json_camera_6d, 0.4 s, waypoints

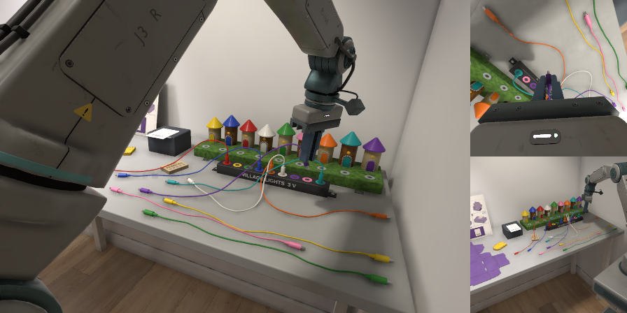R 170 -1 624, -8 89 45, -84 19 -51, 10. Base. Camera 1228, 3 -92 -38
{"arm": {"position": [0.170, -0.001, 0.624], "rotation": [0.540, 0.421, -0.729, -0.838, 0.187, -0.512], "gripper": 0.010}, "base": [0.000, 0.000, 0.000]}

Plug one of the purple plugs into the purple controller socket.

{"arm": {"position": [0.171, -0.027, 0.691], "rotation": [0.258, 0.779, -0.572, -0.949, 0.094, -0.301], "gripper": 0.000}, "base": [0.000, 0.000, 0.000]}
